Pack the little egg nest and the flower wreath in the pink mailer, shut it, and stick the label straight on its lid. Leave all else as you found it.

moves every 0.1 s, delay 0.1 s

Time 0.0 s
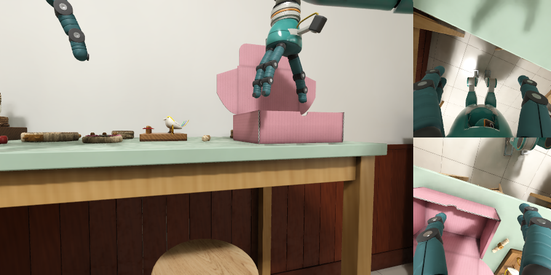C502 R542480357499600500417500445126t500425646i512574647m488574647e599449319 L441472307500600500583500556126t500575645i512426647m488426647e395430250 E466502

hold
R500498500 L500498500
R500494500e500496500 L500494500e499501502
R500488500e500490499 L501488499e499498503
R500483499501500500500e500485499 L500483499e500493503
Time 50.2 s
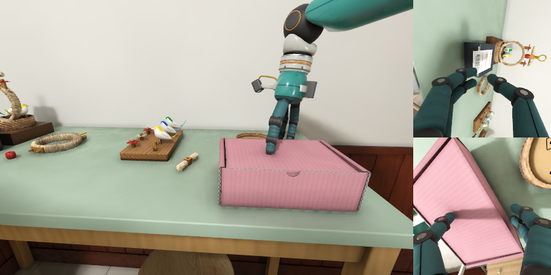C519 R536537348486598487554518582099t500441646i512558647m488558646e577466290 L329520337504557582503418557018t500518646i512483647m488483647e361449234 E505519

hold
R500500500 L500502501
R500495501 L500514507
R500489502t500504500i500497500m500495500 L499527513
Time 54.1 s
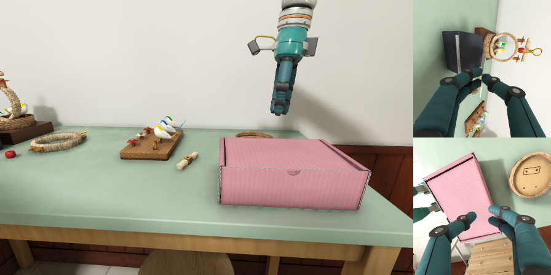C519 R535517352492599492536510593020t500482645i512519646m488518646e575455289 L337513350508554584502416554000t500507646i512493647m488493647e362450239 E505519

R499495502502494499500t500502500m500498500 L545491477505502497500
R499495501502494499500t500502500 L549492480504502498500
R499495501501495499500i500499500m500499500 L551493484503502498500
R499495502501495498500m500500501 L553494488
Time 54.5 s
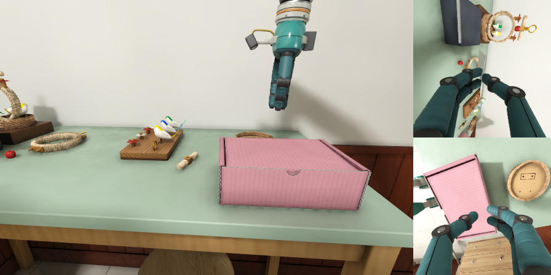C519 R535515353494600495528507596014t500485645i512516646m488516646e574454289 L357509340511547588500412547000t500507646i512493647m488493647e361445223 E505519

R498495502502494498500t500502500i500499500m500499500 L554495494
R498495501502494499500t500499500m500499500 L554497499499500499500
R499495500502495499500 L554497502498499500500
R499495499501495499500 L554498505497499500500
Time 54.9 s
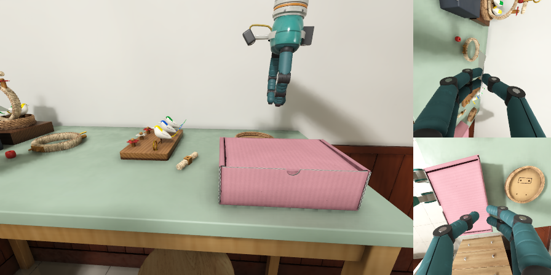C519 R535513353496600497520504598012t500486645i512515646m488515646e573453289 L380506336512546588499412547000t500507646i512493647m488493647e360449217 E505519

R498495499501494499500 L554499507496499501500
R498496498502494498500 L554499509496499501500
R498496496502494498500 L554498509496498501500
R499497496501496499500 L553498508496498501500
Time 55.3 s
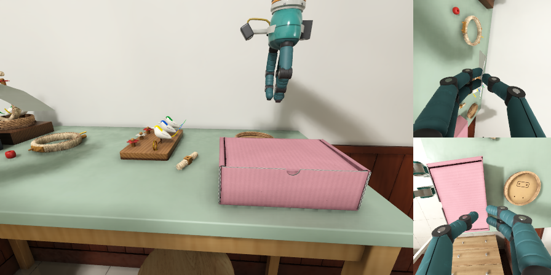C519 R534511353499600499511501599013t500485645i512515646m488515646e574451289 L404505339510551585500414551000t500507646i512493647m488493647e361448229 E505519

L553498506496499501500
L554499505496499501500e520489551
L554499503497499501500e525487551
L554499500498500502500e531488550
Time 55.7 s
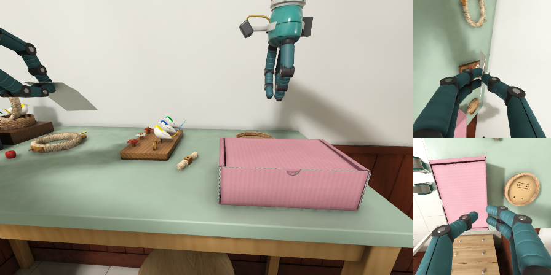C519 R534510352500600500507500600013t500485645i512515646m488515646e575450288 L428505341507556582500417556000t500507646i512493647m488493647e367444251 E505519

L554501497498500501500
L554500496498500500500
L553501495499500501500
L553502494
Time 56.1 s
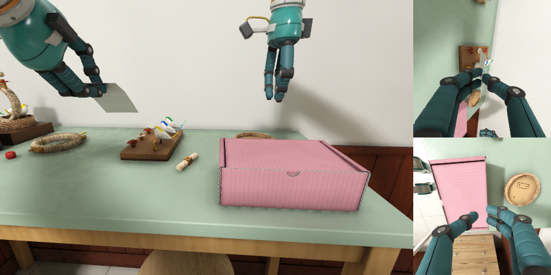C519 R534511352500600500507500600013t500485645i512515646m488515646e574450288 L452505340506559581501419559000t500507646i512493647m488493647e382441272 E505519

L554503493500501500500e550497536
L553504492e551497531
L553504492e554499527
L553504493e555502523
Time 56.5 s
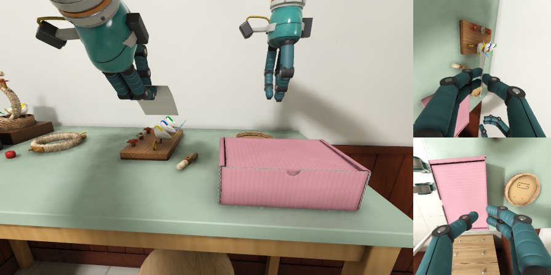C519 R534510352500600500507500600013t500485645i512515646m488515646e574450288 L478506336506559581502419559000t500507646i512493647m488493647e410439291 E505519

R500501500 L553507493501501501500
L553508494
L552507495
L549507495
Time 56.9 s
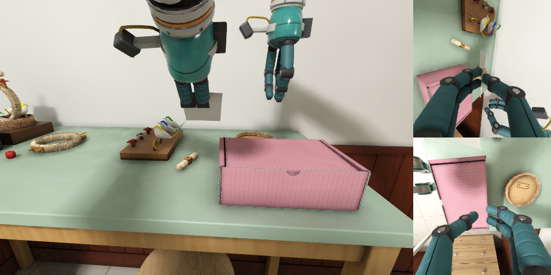C519 R534510352500600500507500600013t500485645i512515646m488515646e574450288 L502509334506558581503418558000t500507646i512493647m488493647e434443298 E505519

L545507495
L542507496
L537506497
L533505497
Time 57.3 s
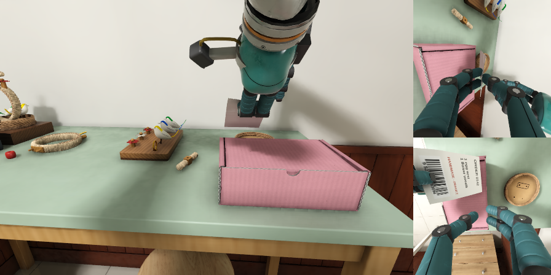C519 R534510352500600500507500600013t500485645i512515646m488515646e574450288 L519512332506558581503419558000t500507646i512493647m488493647e449447299 E505519

L529504497501501500500
L520503498
L508501500
L501501500
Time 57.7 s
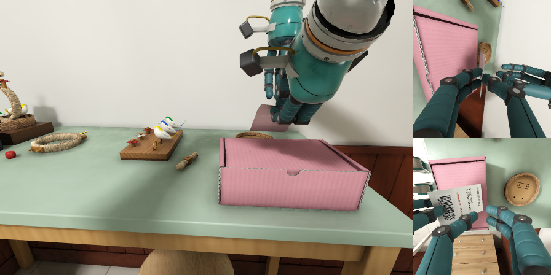C519 R534510352500600500507500600013t500485645i512515646m488515646e574450288 L532514330506557582504418557000t500507646i512493647m488493647e460450297 E505519

hold
L500500500
hold
hold
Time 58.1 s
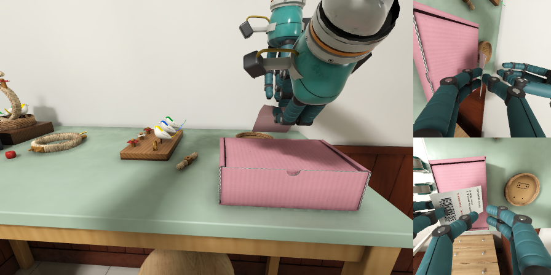C519 R534510352500600500507500600013t500485645i512515646m488515646e574450288 L532514330506557582504418557000t500507646i512493647m488493647e461450297 E505519

L500499501
hold
L500499501
hold
hold
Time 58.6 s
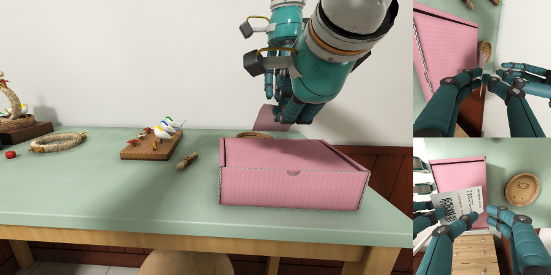C519 R534510352500600500507500600013t500485645i512515646m488515646e574450288 L532514331506557582504418557000t500507646i512493647m488493647e461450297 E505519

R499505499 L504508501500501501500
R497511498 L507515502e509507499
R496517497 L505518499e508509499
R497521496 L502517496500501500500e505509500
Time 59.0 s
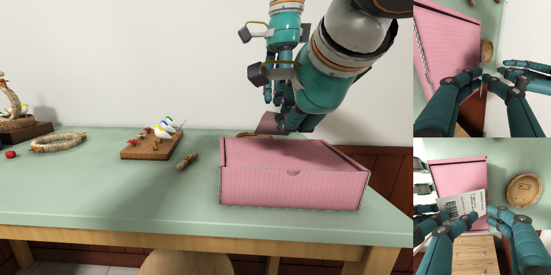C519 R533514351500600500507500600013t500485645i512515646m488515646e575451289 L534518331507557582505418557000t500507646i512493647m488493647e463452297 E505519

R496523495500499500500 L500518493
R497525494 L499518491
R497522494 L499513492
R498522494e503506500 L499513493
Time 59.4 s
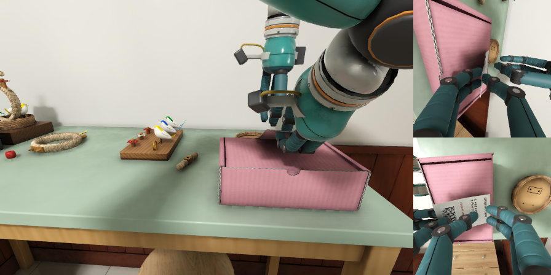C519 R531524349500600500507500600013t500485645i512515646m488515646e576456289 L534525328507557582505418557000t500507646i512493647m488493647e465456297 E505519

R498519495 L500511495
R499515497 L500508497t500497499i500502500
R500512499 Lt500499500i500501500m500501500
R500510499 Lt500501500i500499500m500499500
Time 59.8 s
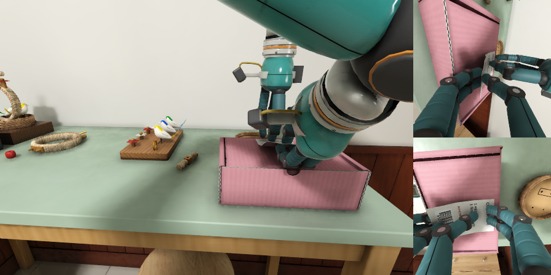C519 R531531347500600500507500600013t500485645i512515646m488515646e577458289 L534529326507557582505418557000t500507646i512493647m488493647e466459297 E505519

R500506500 Lt500502500i500498500m500497500
Rt500499501 Lt500504500i500497500m500496500
R501505500t500501500i500499500m500499500 Lt500505500i500496500m500495500
L500500499t500507500i500493499m500492500
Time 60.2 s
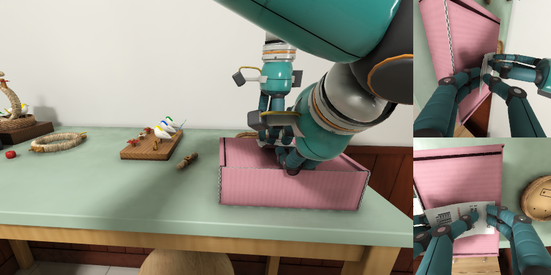C519 R531533347500600500507500600012t500486645i512515646m488515646e577460290 L534529326507557582505418557003t500510646i512490648m488490647e466459297 E505519

Rm500499500 L500500497t500505499i500493498m500493499
Rt500498501i500501501m500501501 L500499495i500496499m500494499
Rm500503502 L500498492m500496499
Ri500503502m500504502 L500498488
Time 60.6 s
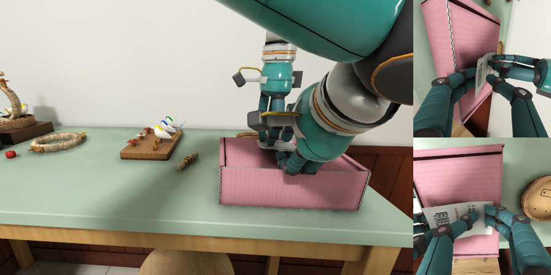C519 R531533347500600500507500600009t500486645i512512645m488512645e577460289 L533529325507557582505418557015t500516645i512484646m488483647e466459297 E505519

Rt500499501m500504502 L500497484i500501500
Rt500499501i500504502m500505502 L500495484m500499499
Rm500503501 L501496489i500502500m500501499
Rm500504501 L500499498m500503500
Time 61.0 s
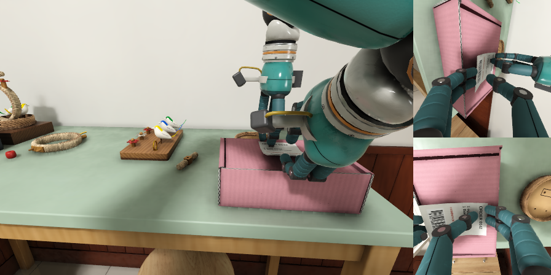C519 R531533347500600500507500600012t500484646i512513646m488513646e577460290 L533528320507557582505418557016t500516645i512484647m488482646e467459297 E505519

Ri500505502
hold
hold
hold
R500499500500501500500 L489498497500501499500t500505500i500495500m500495500
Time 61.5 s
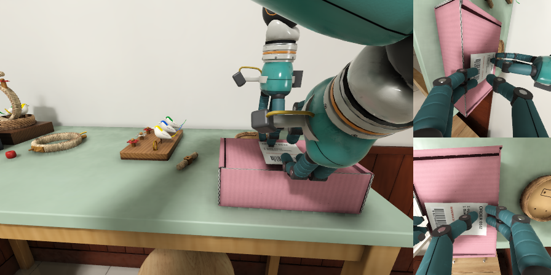C519 R531533347500600500507500600012t500484646i512513646m488514646e577460290 L533528319507557582505418557014t500516645i512485647m488485646e467458297 E505519

R499495497500502500500 L476495494500504497500
R496494489t500501500i500504501 L466491495500506496500
R494496481i500499500m500499500 L461488497499506496500
R496502485i500498499 L463484498499506495500
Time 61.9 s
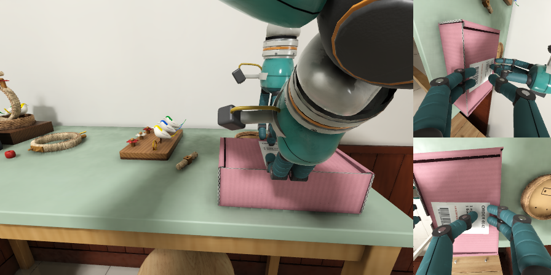C519 R530531345500600500508500600016t500484646i512517648m488517647e579458289 L524526317514557581506418557023t500520645i512481647m488480646e457455299 E505519

R498508493i500497499 L467480500500506495500e452478499
R500509498m500499500 L474477501500506496500
R500505500 L483477501499505497500
R501500500 L491487500
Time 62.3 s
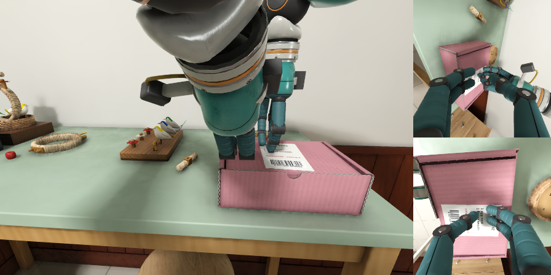C519 R529533341500600500508500600013t500485646i512515647m488515647e581458288 L510517317525556579505418557024t500521645i512480647m488480646e436447299 E505519

R504495499
R516494498
R526496497
R521503497
